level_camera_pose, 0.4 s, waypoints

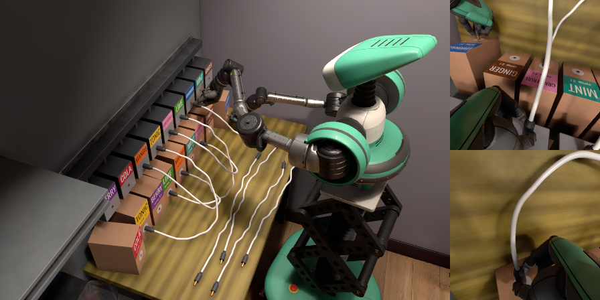R 39 1208 1551, -62 42 67, -13 79 -61, 4, tips 18 34 124, 18 60 126, 7 45 62, -10 43 56, -22 42 51. L -110 998 1360, -89 38 -25, -22 -83 -51, 3, tips 16 -34 124, 15 -61 126, 7 -45 63, -10 -43 55, -22 -42 50. Base. Camera 1264, 0 68 73, 100 0 0
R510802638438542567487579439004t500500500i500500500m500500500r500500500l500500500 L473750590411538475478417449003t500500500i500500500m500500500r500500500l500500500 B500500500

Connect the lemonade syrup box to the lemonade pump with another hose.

R509802638439541568485578440000t502526489i503473488m500500499 L471749590412541475475417450000t502467484i507535481m500499500l501500500
